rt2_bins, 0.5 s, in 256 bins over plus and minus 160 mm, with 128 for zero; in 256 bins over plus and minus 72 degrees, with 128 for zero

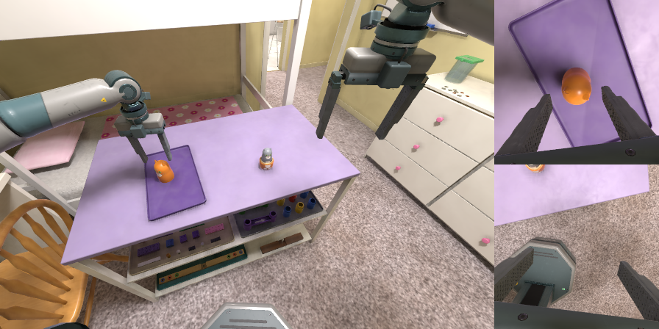R 494 -225 1092, 0 0 -100, 0 -100 0, 128. L 616 343 876, 0 0 -100, 16 -99 0, 75. Base. Camera 135 3 1356, 69 2 -73, 3 -100 0

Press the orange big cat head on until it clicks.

0 128 128 128 128 128 128 0 128 128 84 128 128 128 105 128 128 128
